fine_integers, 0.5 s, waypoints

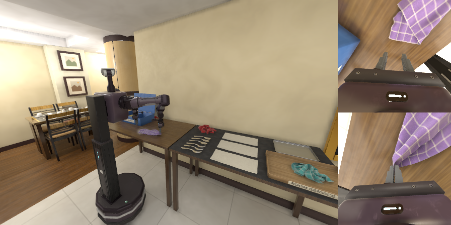R 411 -278 52, -3 4 -100, 80 60 0, 2. L 404 90 91, 3 -4 -100, -80 -59 0, 40. Base. Camera -658 -1126 656, 80 54 -26, 55 -83 -3
41106,-27847,5168,-13862,-27667,-347,228,40405,9041,9080,27829,-14034,661,3995,0,0,0

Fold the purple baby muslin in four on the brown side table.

41256,-27748,5188,-13887,-27660,-342,0,40464,9067,9115,27822,-14033,668,3995,-2,7,-3
